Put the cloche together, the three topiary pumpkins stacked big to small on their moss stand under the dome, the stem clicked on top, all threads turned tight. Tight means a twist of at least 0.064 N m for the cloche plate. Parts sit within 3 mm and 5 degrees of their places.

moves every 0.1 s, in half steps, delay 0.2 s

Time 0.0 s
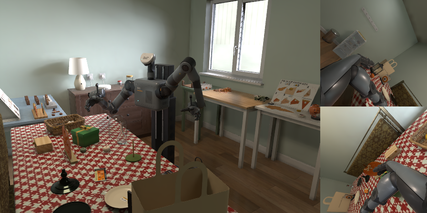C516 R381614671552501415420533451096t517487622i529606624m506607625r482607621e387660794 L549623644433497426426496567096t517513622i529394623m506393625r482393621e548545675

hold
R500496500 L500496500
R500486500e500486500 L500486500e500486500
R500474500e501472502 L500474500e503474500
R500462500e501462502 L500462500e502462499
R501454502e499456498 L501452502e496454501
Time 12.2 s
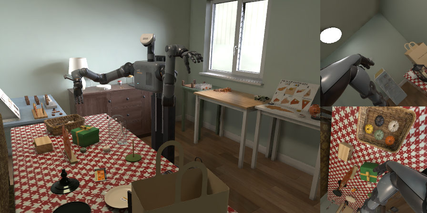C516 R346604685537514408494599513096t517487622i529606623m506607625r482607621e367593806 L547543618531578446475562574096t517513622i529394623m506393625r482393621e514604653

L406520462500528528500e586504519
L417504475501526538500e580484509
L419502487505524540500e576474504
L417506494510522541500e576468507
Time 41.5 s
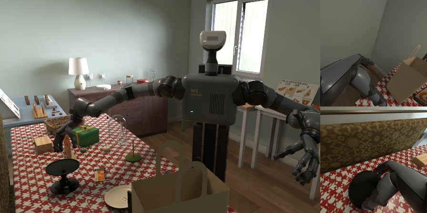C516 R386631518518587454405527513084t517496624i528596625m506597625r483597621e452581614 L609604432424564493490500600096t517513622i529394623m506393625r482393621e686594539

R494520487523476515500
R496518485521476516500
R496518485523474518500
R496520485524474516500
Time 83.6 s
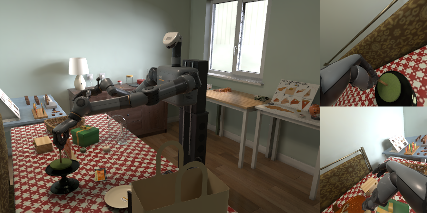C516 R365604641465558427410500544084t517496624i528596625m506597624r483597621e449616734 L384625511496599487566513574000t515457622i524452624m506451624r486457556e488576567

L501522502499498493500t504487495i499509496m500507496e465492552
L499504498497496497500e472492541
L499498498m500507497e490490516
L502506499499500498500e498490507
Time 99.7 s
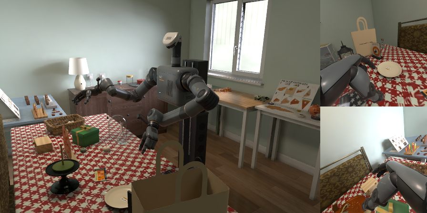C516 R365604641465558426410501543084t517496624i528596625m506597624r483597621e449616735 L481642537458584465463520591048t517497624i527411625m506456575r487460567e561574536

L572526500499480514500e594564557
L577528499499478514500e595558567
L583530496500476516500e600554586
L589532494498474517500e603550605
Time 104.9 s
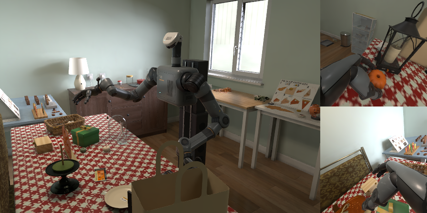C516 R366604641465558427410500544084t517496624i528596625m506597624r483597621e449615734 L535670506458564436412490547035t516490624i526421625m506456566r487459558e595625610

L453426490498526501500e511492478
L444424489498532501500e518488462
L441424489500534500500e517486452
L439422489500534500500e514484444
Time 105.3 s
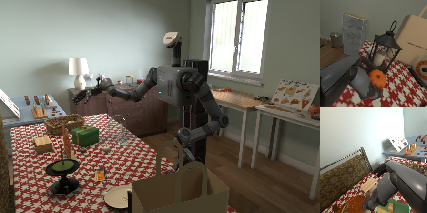C516 R365604641465558427410500544084t517496624i528596625m506597624r483597621e449615734 L526655505449564443421490560035t516490624i526421625m506456563r487458557e595626611

L437422490501534502500e511482439
L439422489501536502500e507482434
L439422489500536500500e505478431
L436420488500536500500e498474426
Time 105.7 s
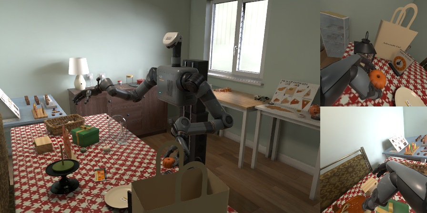C516 R365604641465558427410500544084t517496624i528596625m506597624r483597621e449615734 L512639503436565459439489578035t516490624i526421625m506456563r487458557e598623599

L437420487501534502500e494472424
L439422489501534502500e490470425
L437422490500534500500e484466425
L441426489498532501500e481466430
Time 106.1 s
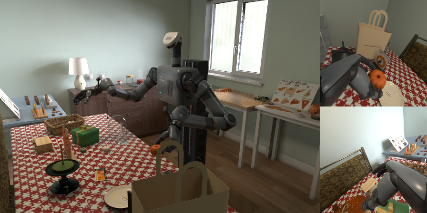C516 R366604641465558427410500544084t517496624i528596625m506597624r483597621e449615734 L498621501427565477461489592035t516490624i526421625m506456563r487458557e597617583

L449434488500528503500
L460448492501524502500
L472464495500516500500
L485478497500508500500
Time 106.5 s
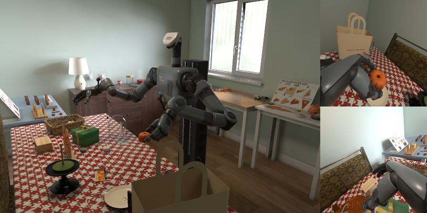C516 R366604641465558427410500544084t517496624i528596625m506597624r483597621e449616734 L485606500424564495483488598035t516490624i526421625m506456563r487458557e593610567

L494492499
hold
L500500500
hold
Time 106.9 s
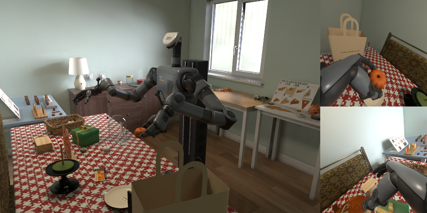C516 R366604641465558427410500544084t517496624i528596625m506597624r483597621e449616734 L482602499424565499489488599035t516490624i526421625m506456563r487458557e591608562

Lt503486499m500499500r500499499 B500500496
B500500483
R500500503 L498500501500502500500 B500500464
B500500447
L495498504 B500500438
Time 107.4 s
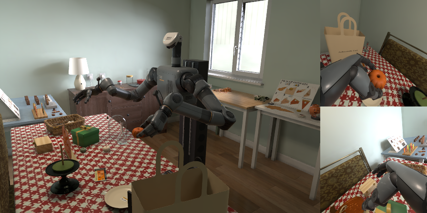C516 R365603646462558428411500546084t517496624i528596625m506597624r483597621e450616736 L478603501423564502492488599035t516490624i526421625m506455563r486457556e589608562

R498500504 B500500436
B500500440
B500500450
B500500466
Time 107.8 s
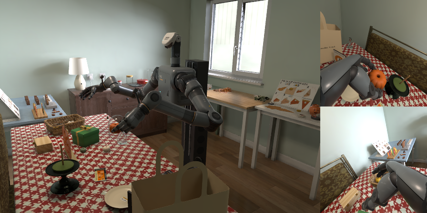C516 R364604679450558436421501562084t517496624i528596625m506597624r483597621e464615750 L448602515425565516511488599035t517490624i526421625m506455563r486457556e570608554

L502500499 B500500485
R501500494 L505500496
hold
hold
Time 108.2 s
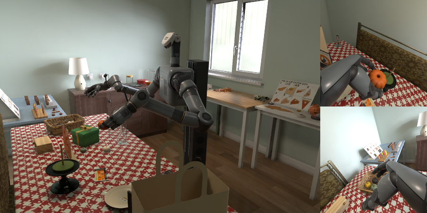C516 R366604694444558440427501568084t517496624i528596625m506597624r483597621e474615758 L435602524427565523520488597035t517490624i526421625m506455563r486457556e557607551

hold
hold
hold
L500500500
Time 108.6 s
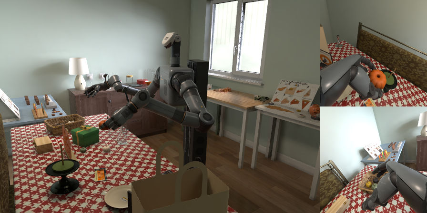C516 R366604693445558440427500568084t517496624i528596625m506597624r483597621e474616757 L436602523427565522519488597035t517490624i526421625m506455563r486457556e558608551

hold
hold
L479504497
L454508492
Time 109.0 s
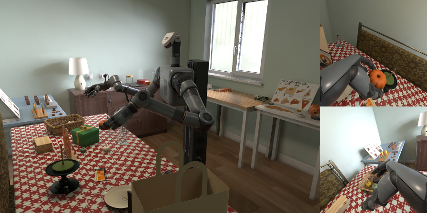C516 R366604693445558440427500568084t517496624i528596625m506597624r483597621e474616757 L436602523427564522519488597035t517490624i526421625m506455563r486457556e558608551

L430512485
L414516481
L404518481501498502500e417496481
L399518482e409496487
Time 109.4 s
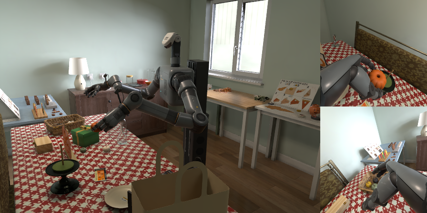C516 R366604693445558440427500568084t517496624i528596625m506597624r483597621e474616757 L425605520427565522519488597035t517490624i526421625m506455563r486457556e550607548

L398518481e404498497
L398518481e402496504
L407518482498498501500e411494509
L419516484e421494511
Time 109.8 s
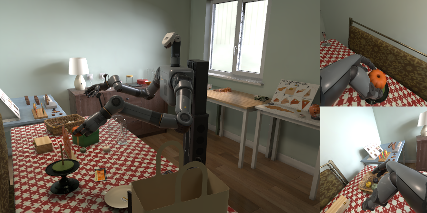C516 R366604693444558440427500568084t517496624i528596625m506597624r483597621e474616757 L403609516427564522519487597035t517490624i526421625m506455563r486457556e530606546

L439510489500498503500e439494511
L460506492
L479502497
hold
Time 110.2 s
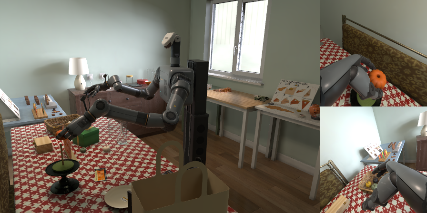C516 R366604693445558440427500568084t517496624i528596625m506597624r483597621e474616757 L387611512426564522518488598035t517490624i526421625m506455563r486457556e513605547

hold
hold
hold
L503514497
L505526493500498500500
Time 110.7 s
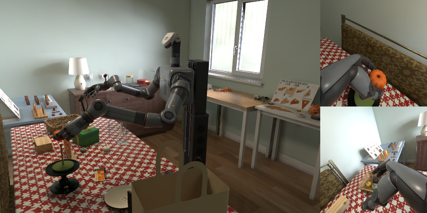C516 R366604693445558440427500568084t517496624i528596625m506597624r483597621e474616757 L385612512426563521518488598035t517490624i526421625m506455563r486457556e510604548

L503526495
L503518497
L502514499
L500512500
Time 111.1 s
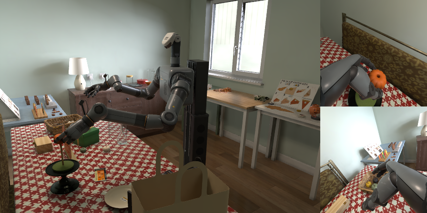C516 R366604693445558440427500568084t517496624i528596625m506597624r483597621e474616757 L386616511425563521517488598035t517490624i526421625m506455563r486457556e511606549

L500514500
L500518500
L501532502
L501546502
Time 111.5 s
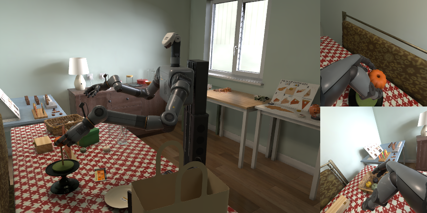C516 R366604693445558440427500568084t517496624i528596625m506597624r483597621e474616757 L386619511425563521517488598035t517490624i526421625m506455563r486457556e511607550

L500556500
L500558500
L501560502e502514512
L500558500e501512510
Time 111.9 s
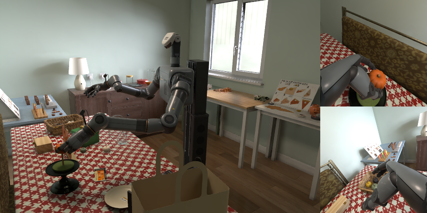C516 R366604693445558440427500568084t517496624i528596625m506597624r483597621e474616757 L386630511426563521517488598035t517490624i526421625m506455563r486457556e511610552

L500550500
L500536500
L500524497
L499518496
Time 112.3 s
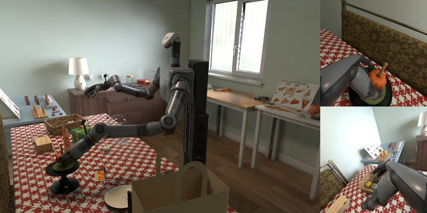C516 R366604693445558440427500568084t517496624i528596625m506597624r483597621e474616757 L386642511426563521517488598035t517490624i526421625m506455563r486457556e511613555

Lt501486499i499513499
L502502499
hold
hold
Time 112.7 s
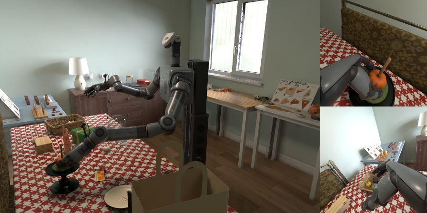C516 R366604693445558440427500568084t517496624i528596625m506597624r483597621e474616757 L385645510426563521517488598035t516490624i526421625m506455563r486457556e510614556

hold
hold
hold
L500498497
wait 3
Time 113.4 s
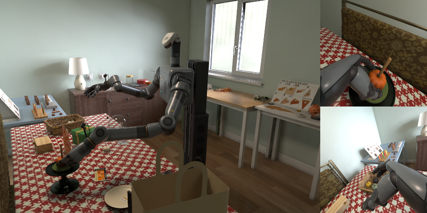C516 R366604693445558440427500568084t517496624i528596625m506597624r483597621e474616757 L386645510426563521517488598035t516490624i526421625m506455563r486457556e511614556

Lt501493500i499507499
Lt501500500i500501500
Lt500501500i500499500
Lt500502500i500498500
Lt500502500i500498500
Lt500502500i500497500
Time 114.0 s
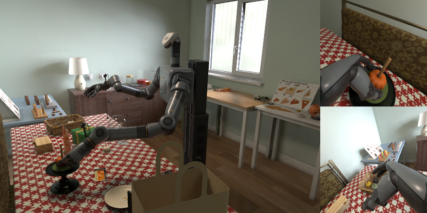C516 R366604693445558440427500568084t517496624i528596625m506597624r483597621e474616757 L386645510425563521517488598038t516492624i527420625m506455563r486457556e511614556

Lt501505500i501493500m500501504r500501504
Lt501503500m500502507r500503506
Lm500502508r500502507
Lm500500507r500501506
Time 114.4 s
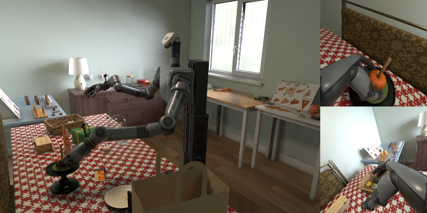C516 R366604693445558440427500568084t517496624i528596625m506597624r483597621e474616757 L386645510425563521517488598043t516495624i527415625m506455565r487458558e511614556

Lm500500505r500500505
hold
Lm500500502
hold
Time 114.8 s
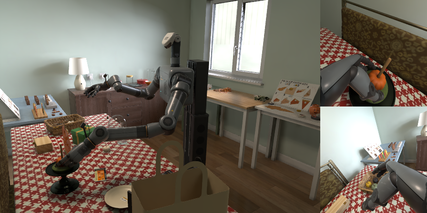C516 R366604693445558440427500568084t517496624i528596625m506597624r483597621e474616757 L385645510425563521517488598045t517496624i527412625m506457574r487460565e511614556

hold
L517488496
L536476491
L552472491
L561478496500502500500
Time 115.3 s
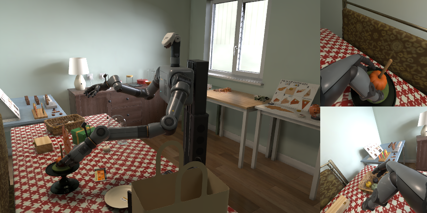C516 R366604693445558440427500568084t517496624i528596625m506597624r483597621e474616757 L388643509425563520517488598045t517496624i527412625m506456575r487460566e512614555

L573492507500508500500e581492479
L585504518500512500500
L591512531500514497500
L590516545500516497500
